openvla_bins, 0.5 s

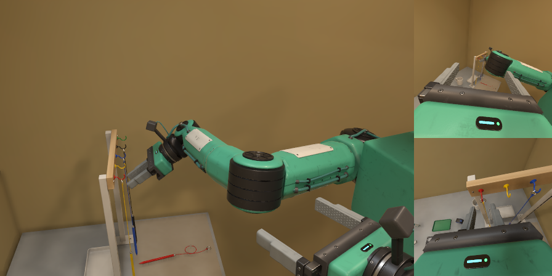R -210 117 1078, -80 58 15, -17 -45 87, 34. L 125 119 538, -60 -30 74, 80 -27 53, 110. Camera 1895, 0 -89 -46

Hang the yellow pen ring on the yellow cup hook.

127 127 129 128 128 128 80 128 128 128 128 128 128 255
